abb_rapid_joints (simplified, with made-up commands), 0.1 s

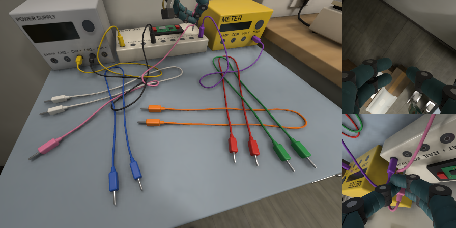R joints 109 25 -124 75 80 -72 22, 597 -192 103, 39 -57 -72, 64 73 -23, 0, tips 0 -6 145, 12 -2 143, -12 13 149. L joints 111 88 -104 108 -92 83 -18, 449 424 239, 13 31 -94, 53 -82 -20, 18, tips 0 18 146, 12 -18 147, -12 -17 147. Torso joints 486. Base. Head -15 52. Camera 181 -19 235, 59 -15 -79, -25 -97 0
T_ROB_R: MoveAbsJ [108.7,25.5,-124.4,74.7,79.9,-71.9,22.0], v10, fine, tool0;
T_ROB_R: g_MoveTo 0.0;
T_ROB_R: Set_thumb [0.0,-6.4,144.6];
T_ROB_R: Set_index [11.5,-2.4,142.5];
T_ROB_R: Set_middle [-11.5,13.5,148.8];
T_ROB_L: MoveAbsJ [111.0,87.8,-104.1,107.8,-91.5,82.8,-18.5], v10, fine, tool0;
T_ROB_L: g_MoveTo 18.4;
T_ROB_L: Set_thumb [0.0,18.3,145.9];
T_ROB_L: Set_index [11.5,-17.5,147.0];
T_ROB_L: Set_middle [-11.5,-16.9,146.5];
Set_torso [486.2];
Set_base [0.0,0.0,0.0];
Set_head [-14.6,52.3];

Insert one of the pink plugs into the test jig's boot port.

T_ROB_R: MoveAbsJ [108.4,25.0,-124.4,73.8,80.3,-72.5,22.1], v40, fine, tool0;
T_ROB_R: Set_thumb [0.0,6.4,138.1];
T_ROB_R: Set_index [11.5,-4.7,141.4];
T_ROB_R: Set_middle [-11.5,-5.5,140.4];
T_ROB_L: g_MoveTo 18.2;
T_ROB_L: Set_thumb [0.0,18.1,145.9];
T_ROB_L: Set_index [11.5,-18.2,146.9];
T_ROB_L: Set_middle [-11.5,-16.8,146.6];
Set_head [-14.4,52.3];
